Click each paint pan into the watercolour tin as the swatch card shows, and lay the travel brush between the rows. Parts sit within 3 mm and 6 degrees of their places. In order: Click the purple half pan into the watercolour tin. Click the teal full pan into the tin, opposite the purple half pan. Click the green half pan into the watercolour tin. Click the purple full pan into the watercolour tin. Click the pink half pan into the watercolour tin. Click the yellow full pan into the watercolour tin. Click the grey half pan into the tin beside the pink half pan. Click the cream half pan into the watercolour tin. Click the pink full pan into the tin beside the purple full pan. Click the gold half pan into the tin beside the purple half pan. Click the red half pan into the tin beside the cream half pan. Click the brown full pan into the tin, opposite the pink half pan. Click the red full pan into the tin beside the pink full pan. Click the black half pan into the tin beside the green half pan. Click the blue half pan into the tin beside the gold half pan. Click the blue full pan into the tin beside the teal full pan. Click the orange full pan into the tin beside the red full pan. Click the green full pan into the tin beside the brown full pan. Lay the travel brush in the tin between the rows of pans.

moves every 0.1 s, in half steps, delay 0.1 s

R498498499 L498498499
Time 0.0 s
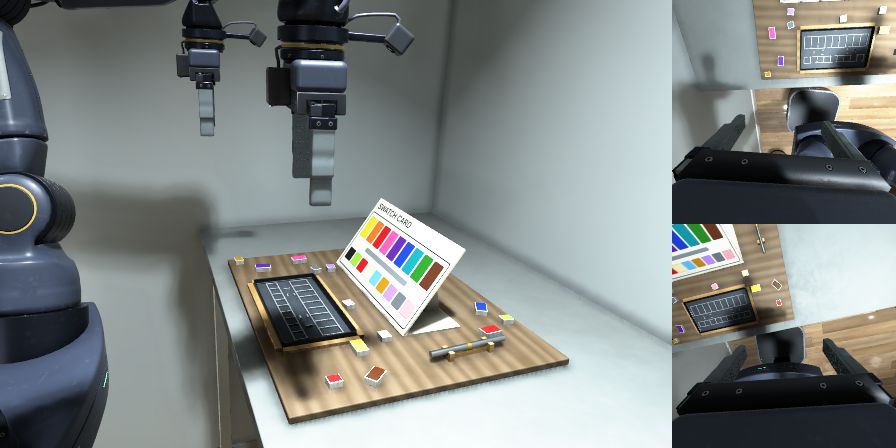C518 R493534379500600500521500402110e435477326 L445531464500600500522500402110e368479450

B504501494
B514503479
B527506460
B537507447
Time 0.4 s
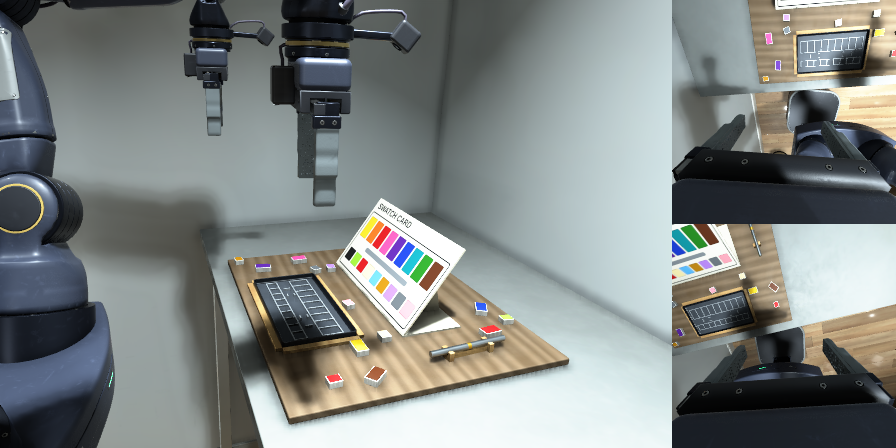C518 R498533374500600500516500401110e437477326 L455530462500600500516500401110e378479453

B540507444
B535506449
B526505462
B512503482
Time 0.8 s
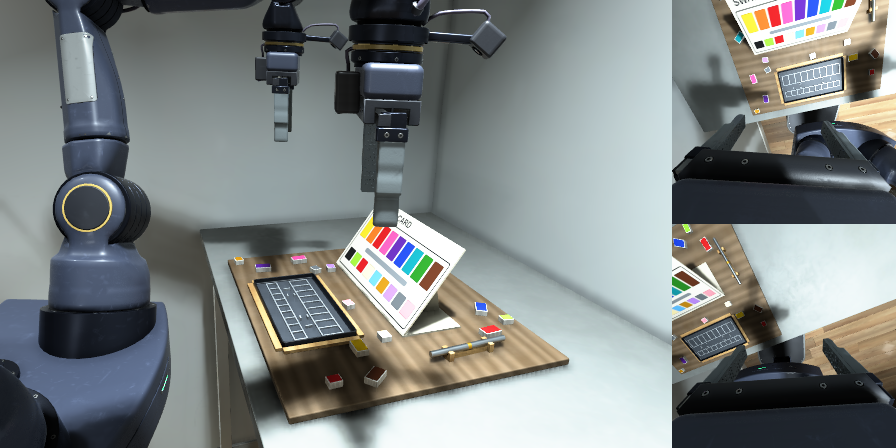C518 R512534363500600500501500400110e444477323 L483531456499600500501500400110e404479458

hold
hold
hold
hold
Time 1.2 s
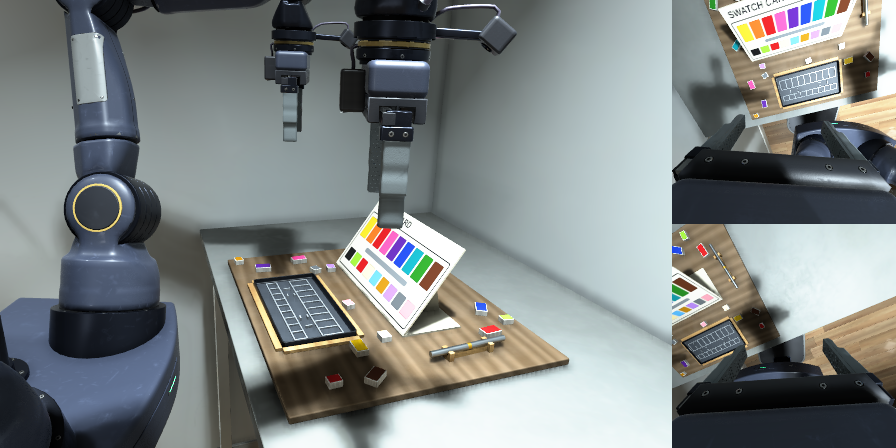C518 R512533362500600500501500400110e444477323 L482531455500600500500500400110e405479458

R501502498
hold
hold
hold
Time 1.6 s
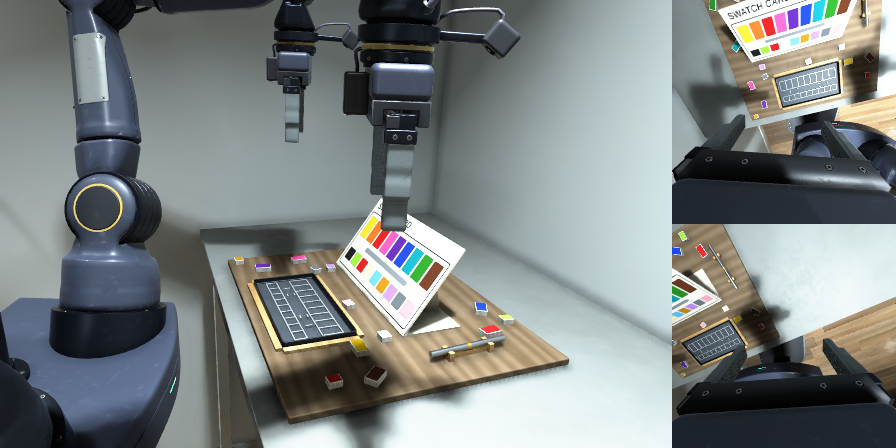C518 R512534362500600500500500400110e444477323 L483531456500600500501500400110e405479458

hold
R492498490 L501510503500500500460
R483500478 L505524508500500500460
R467498458 L513546517500498500460
R454498441 L520566524500494500460
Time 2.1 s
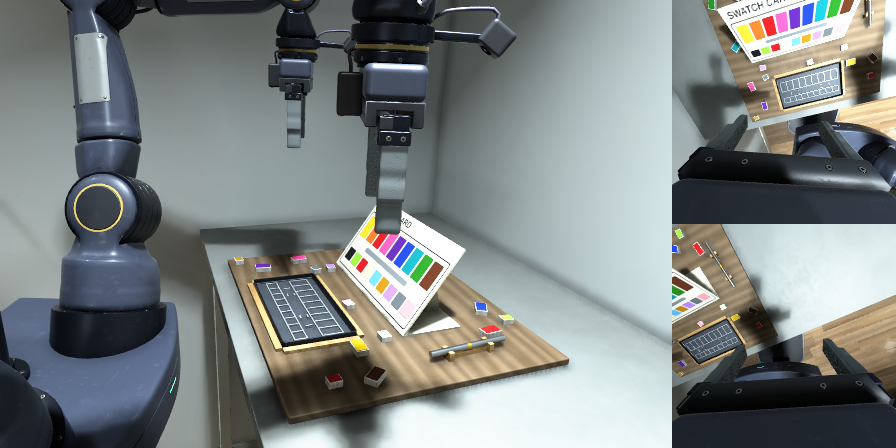C518 R509534358500600500500500400110e441477320 L485536457500600500501500400089e406478458

R444498423 L526586530501490498460
R438498414 L530594535501486498460
R435498415 L531600538501484498470
R439498420 L531602541500486500500
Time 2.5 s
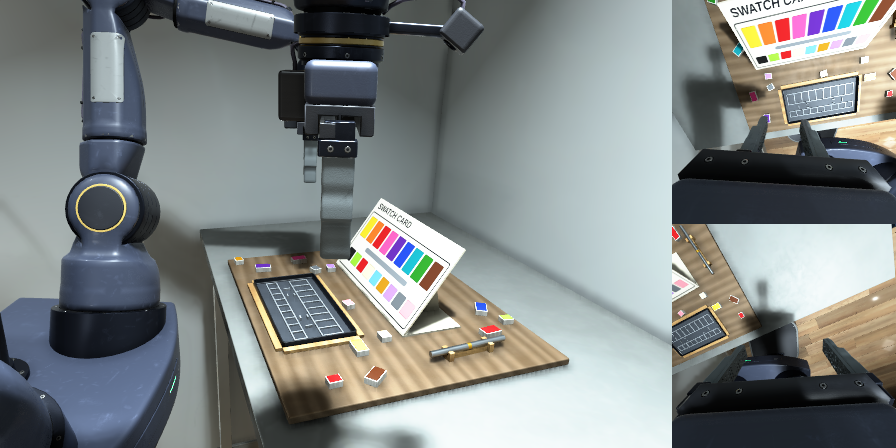C518 R496534341500600500501500400110e426476306 L491556465500600500510500401032e416478458

R452500437 L531602541501486498500
R464500452 L532604539501486498500
R476498471 L530600535501486498500
R484498481 L525596532501488498500
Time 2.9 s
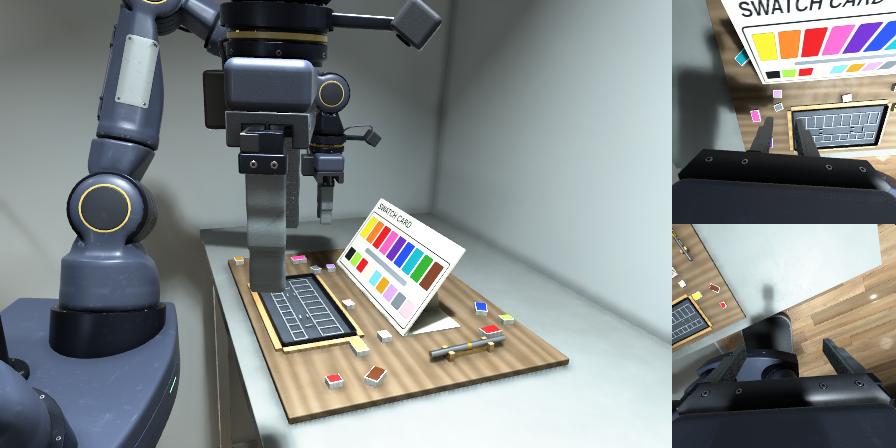C518 R489534331500600500500500400110e417478299 L498578473499600500520500402030e431480461

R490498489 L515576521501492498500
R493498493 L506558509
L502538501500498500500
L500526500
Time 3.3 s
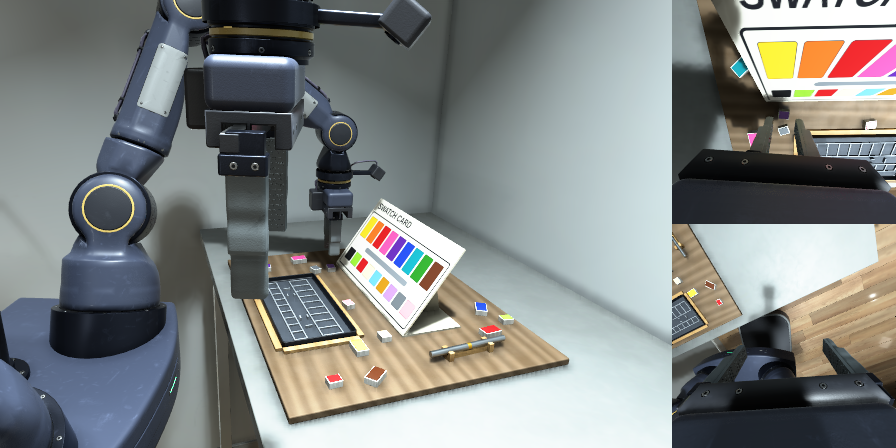C518 R487534329500600500500500400110e416478298 L500591476499600500524500403030e441483463

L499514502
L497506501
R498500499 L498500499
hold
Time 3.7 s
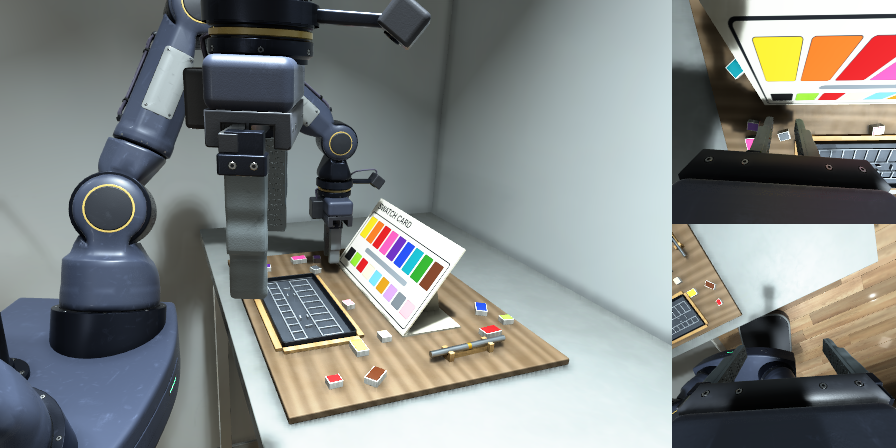C518 R487534329500600500500500400110e416478298 L500593476499600500524500403030e442484463

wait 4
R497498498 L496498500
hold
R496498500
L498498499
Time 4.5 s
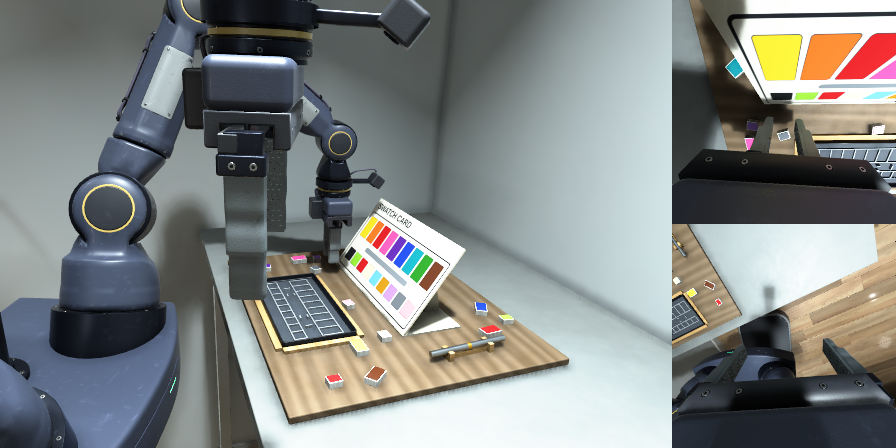C518 R487534329500600500500500400110e415478298 L500593476500600500524500403030e442484463

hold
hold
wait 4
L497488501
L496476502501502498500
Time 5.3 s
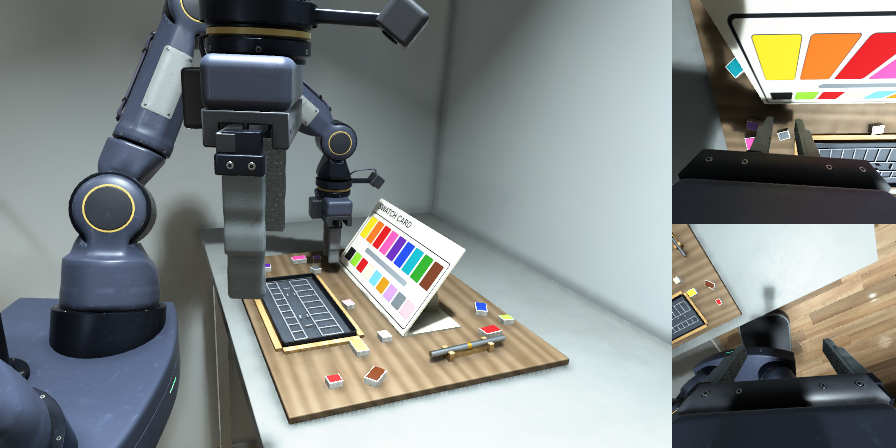C518 R487534329500600500500500400110e415478298 L500592476499600500524500403030e441484463

L491474511501504498500
L484480523500506500500
L474488538500510500500
L467496545500512500500
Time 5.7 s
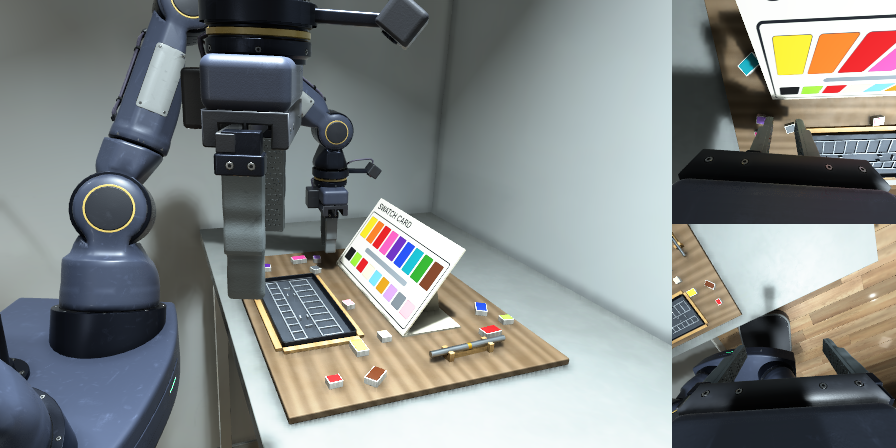C518 R487534329500600500500500400110e415478298 L497588480500600500519500402030e437482463

L470508540500508500500
L479516527500504500500
L488518511
L495516504500502500500
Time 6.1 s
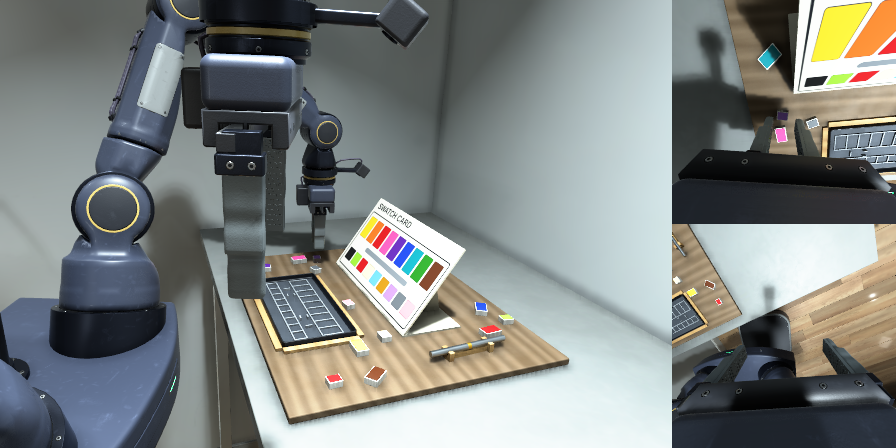C518 R487534329500600500500500400110e416478298 L493591487500600500515500401030e436483464

L498512499
L498506499
L498502499
hold
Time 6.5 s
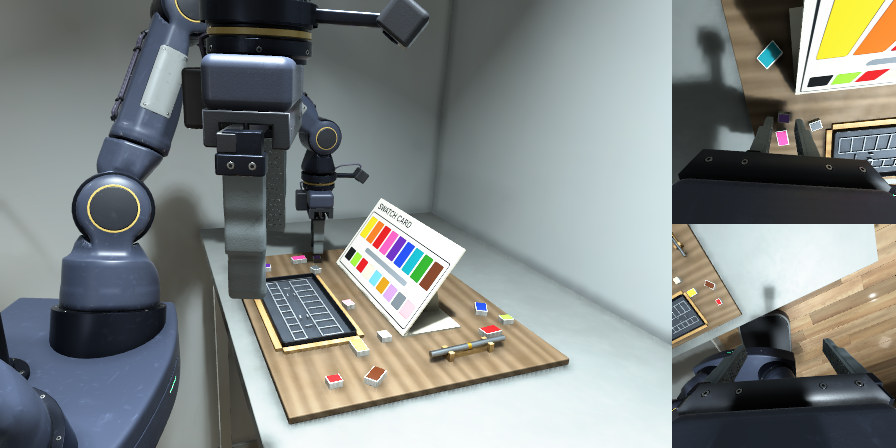C518 R487534329500600500500500400110e416478298 L493593487500600500515500401030e437483465

hold
hold
L498508499
L498518499
L498524499
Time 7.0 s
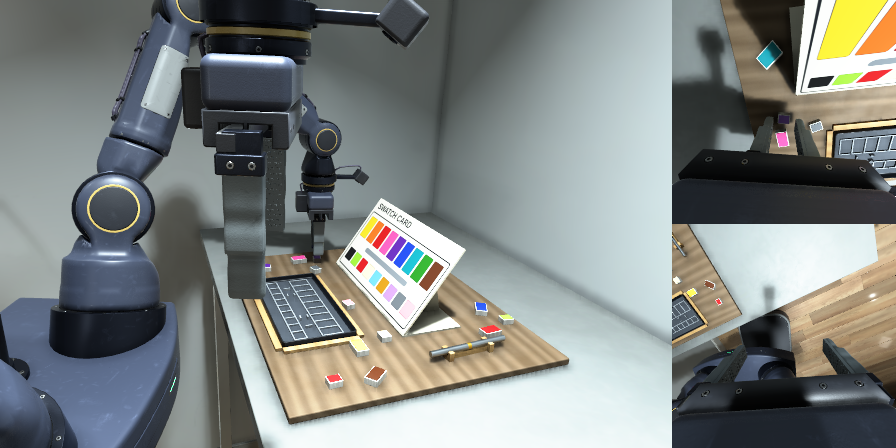C518 R487534329500600500500500400110e416478298 L493595487500600500515500401030e438484465

L498520499
L497510501
hold
L498498499
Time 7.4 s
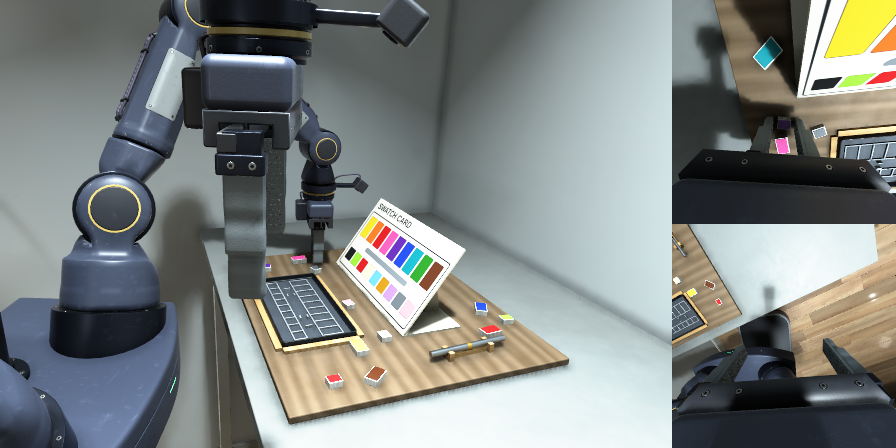C518 R487534329500600500500500400110e415478298 L493598487500600500515500401030e440485466

L499498497500500500470
hold
L500500500
hold
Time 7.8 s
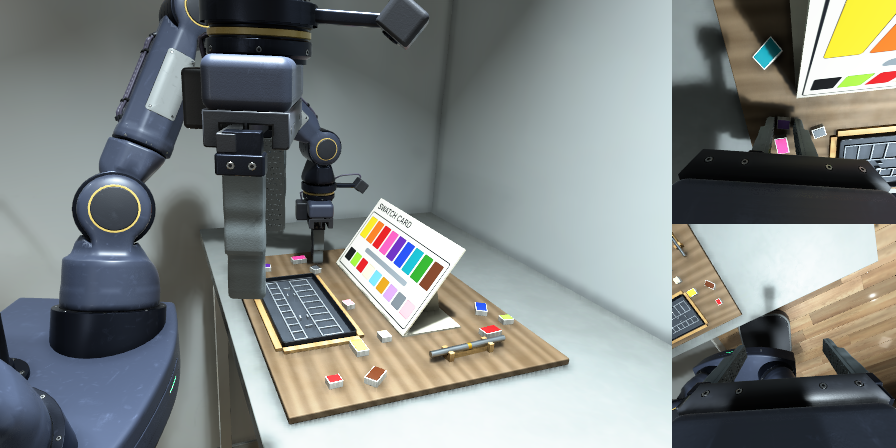C518 R487534329500600500500500400110e416478298 L493598487500600500515500401018e440485466

hold
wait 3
L497488501
L497474498
L497460486
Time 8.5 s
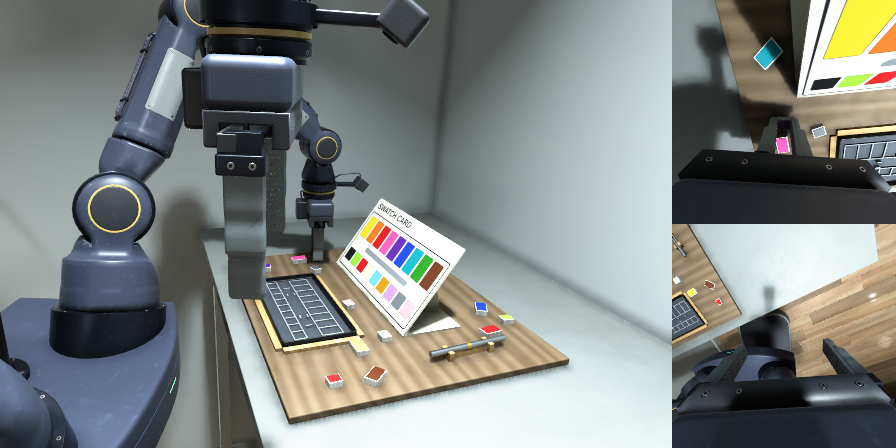C518 R487534329500600500500500400110e416478298 L493596487500600500515500401018e439484465

L495454471500498500500
L491464443500496500500
L489478415500492500500
L487492396500490500500
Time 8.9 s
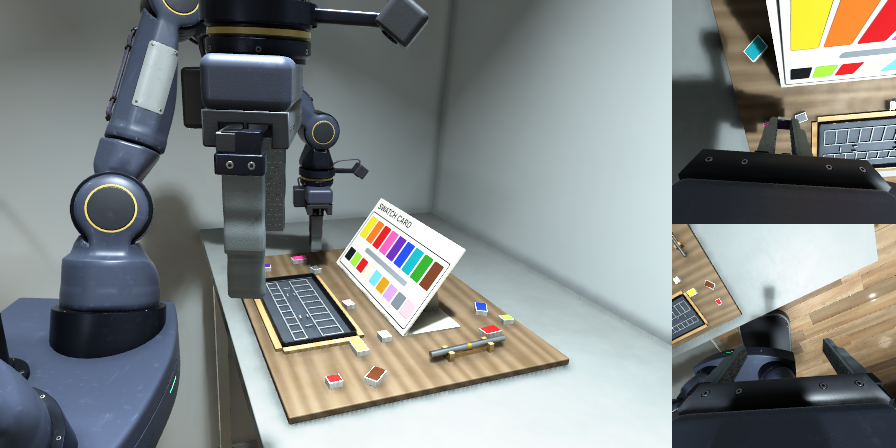C518 R487534329500600500500500400110e416478298 L491589475500600500518500402018e432481462

L486496390500490500500
L486498386500490500500
L486500386498488499500
L486500386498488499500
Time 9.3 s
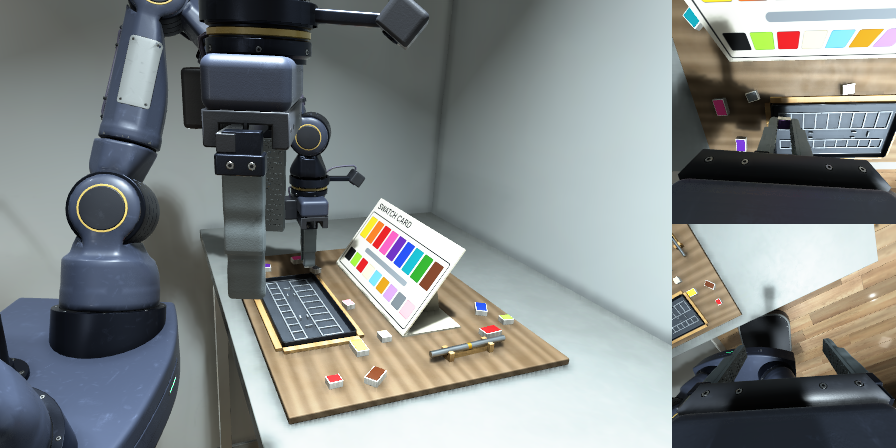C518 R487534329500600500500500400110e416478298 L489589452500600501525501403018e429479459

L486498386497488501500
L487500388499490502500
L488502398500490500500
L490508418
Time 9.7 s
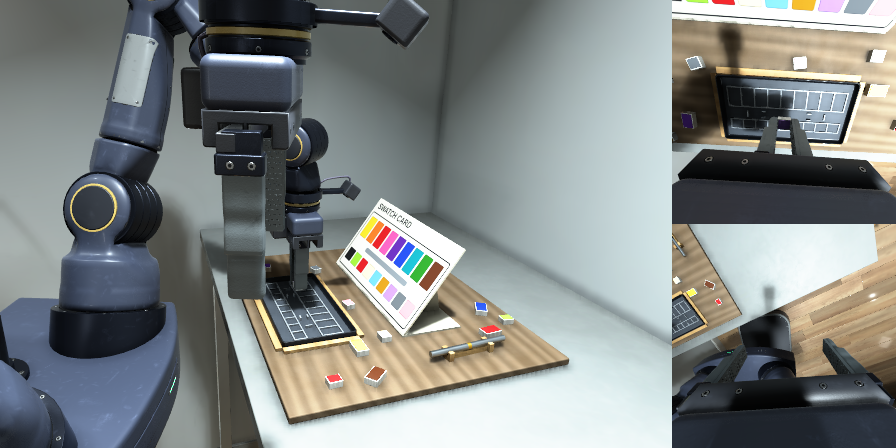C518 R487534329500600500500500400110e416478298 L486589429500600501533501405018e433479455

L491514443
L495520471
L497520489
L498512499
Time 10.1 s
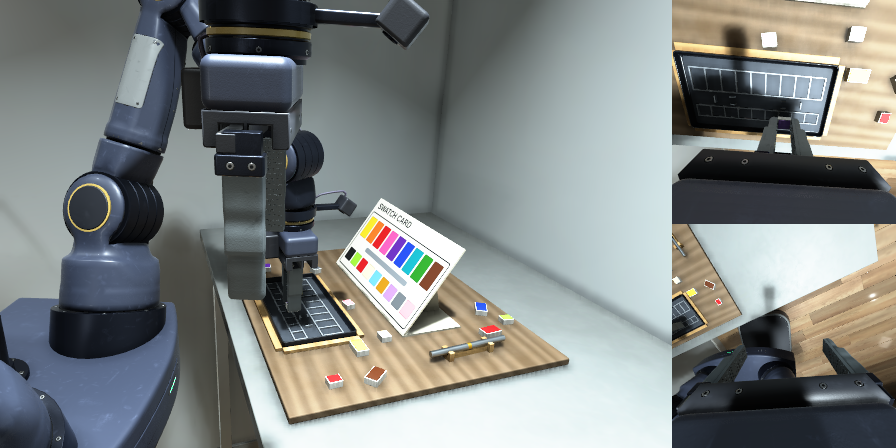C518 R487534329500600500500500400110e416478298 L485593421500600501534501406018e439479453

L497506501
hold
hold
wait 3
L498504499499498502500
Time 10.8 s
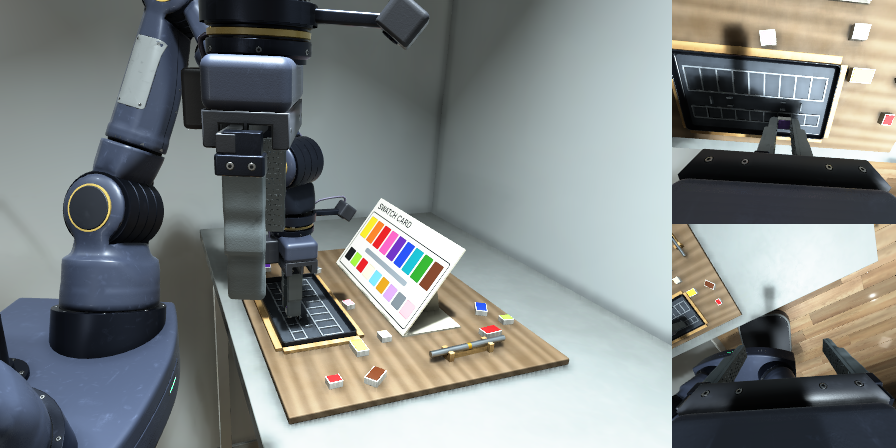C518 R487534329500600500500500400110e415478298 L485593421500600501534501406018e440479452

L498510499
L500512500499500502500
L497512501
L497512501
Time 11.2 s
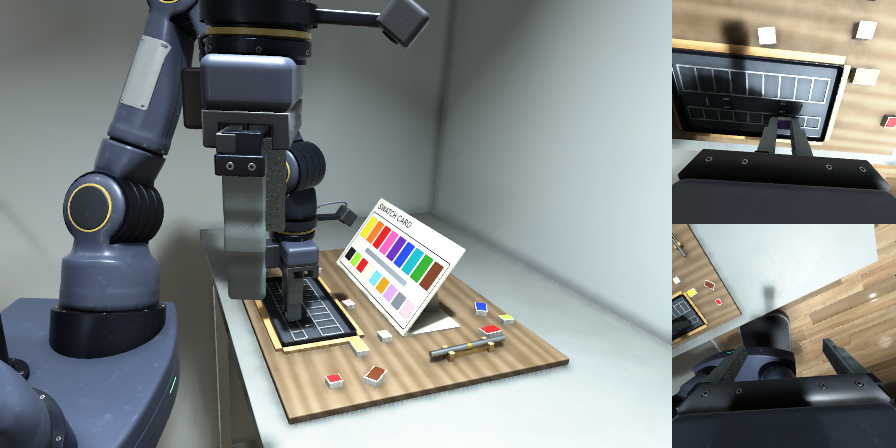C518 R487534329500600500500500400110e415478298 L485596421499600500534500406018e442480452

L497512501
L498514499
L497520501
hold
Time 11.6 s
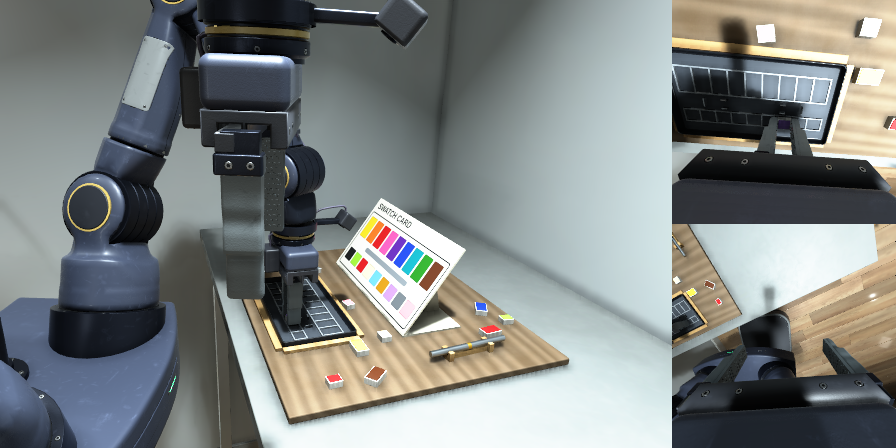C518 R487534329500600500500500400110e416478298 L485597421499600500534500406019e444480451

L497518501
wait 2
L497508501
L498500499499500502510
L498500499499500502507
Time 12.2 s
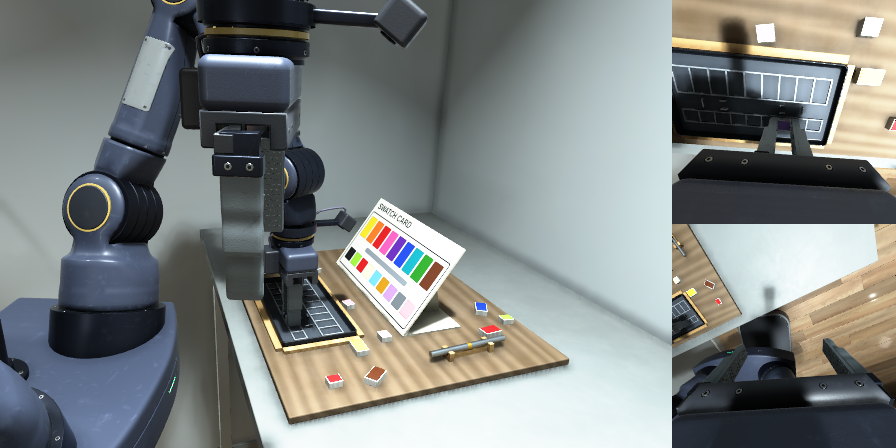C518 R487534329500600500500500400110e415479298 L485598421499600500534500406018e443480452

hold
hold
hold
hold
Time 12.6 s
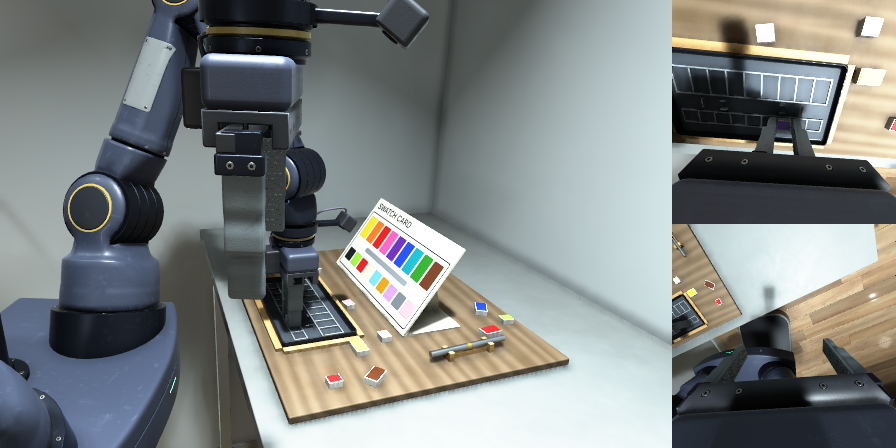C518 R487534329500600500500500400110e416478298 L485598421498600500534500406025e444480451

L497496501
L497488501
L499480502
L502474508
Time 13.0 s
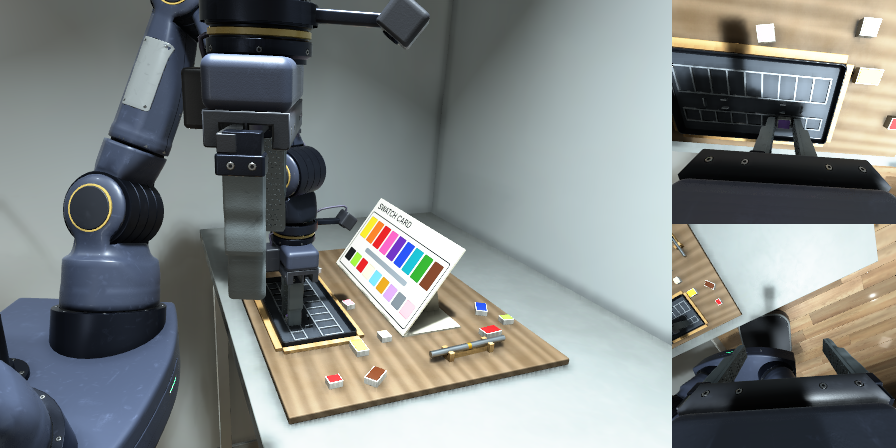C518 R487534329500600500500500400110e416478298 L485596421498600500534500406025e442480452

L505470519500496500505
L507468542500484500500
L512466564499468502500
L516472581498446503500
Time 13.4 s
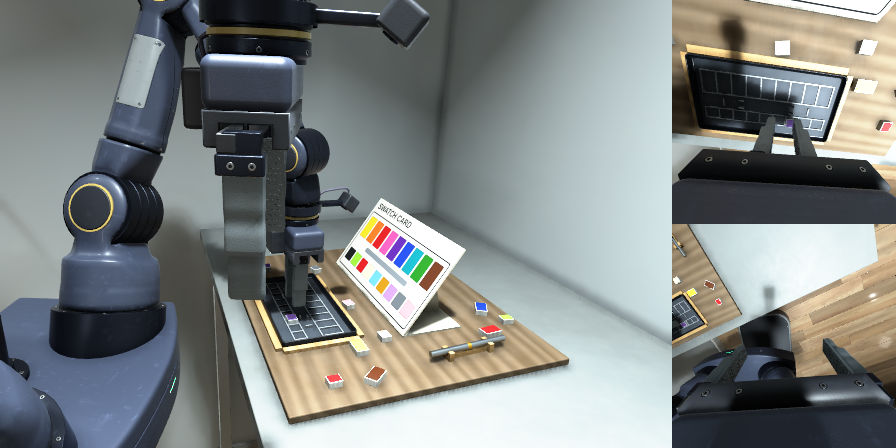C518 R487534329500600500500500400110e416478298 L487589429498600499545500411030e435479455

L517480586497430505500
L518484593494416506500
L518488593495414504500
L519490594493412503500
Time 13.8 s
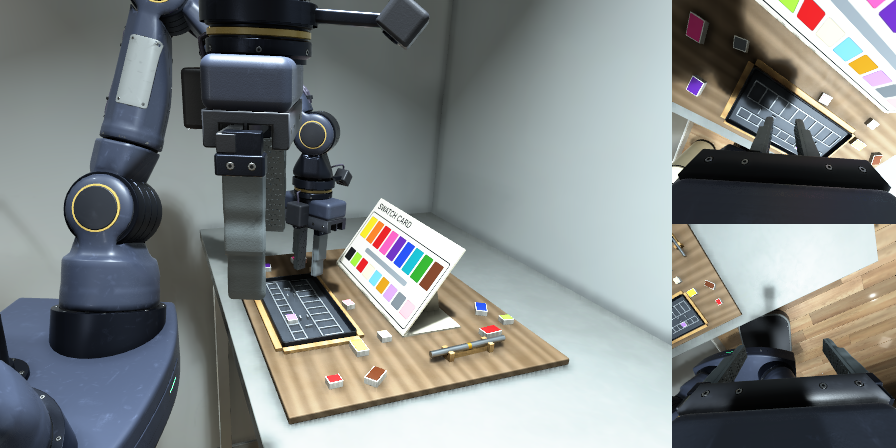C518 R487534329500600500500500400110e415478298 L491586448496600493585500448030e432479458

L519490594493412503500
L520492593494414501500
L521494591493414500500
L523496592494412499500
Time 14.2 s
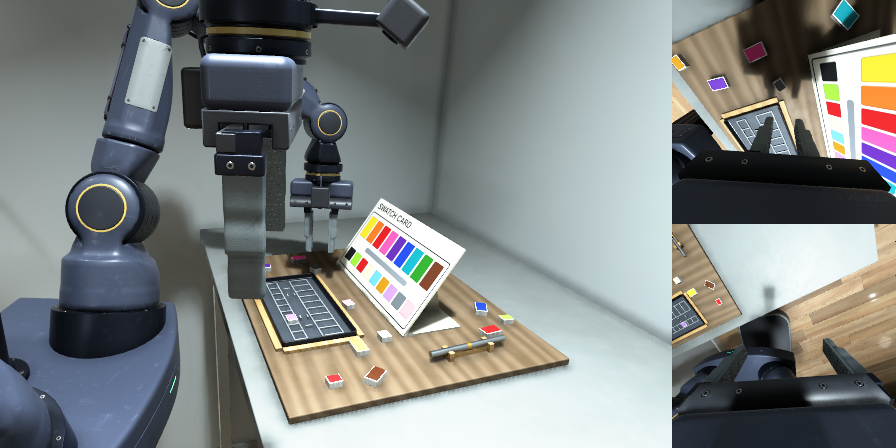C518 R487534329500600500500500400110e415478298 L496584468501599487600500510030e434480460

L527498590494414499500
L534500589493414496500
L539506585494416494500
L545516572496432495500
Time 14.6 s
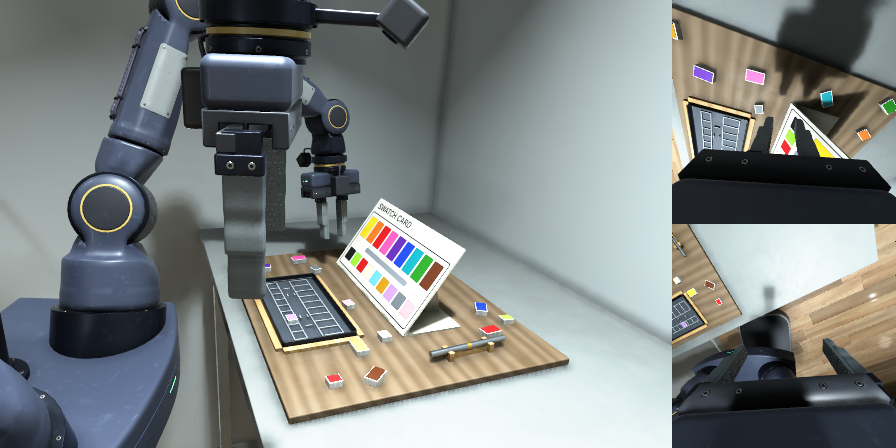C518 R487534329500600500500500400110e415478298 L503585486512598486575501566030e440483462

L546522562498448496500
L540526541499470497500
L531526526501486498500
L520522510
